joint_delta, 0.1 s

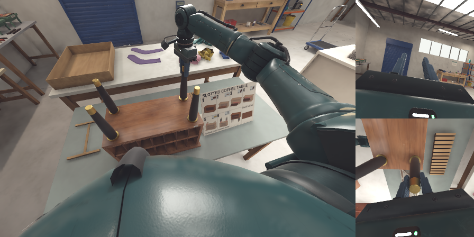R joints 85 24 -71 57 76 -102 -73, 603 -208 426, -1 -2 -100, 97 23 -1, 27. L joints 75 68 -54 128 -9 -50 85, 521 260 782, 89 -9 46, -10 -100 0, 42. Torso joints 487. Base. Head -17 52. Camera 101 -22 748, 59 -18 -79, -29 -96 0

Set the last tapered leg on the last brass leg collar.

R492496515496488495666474 L500501500500500500500500 B500500500 E500500
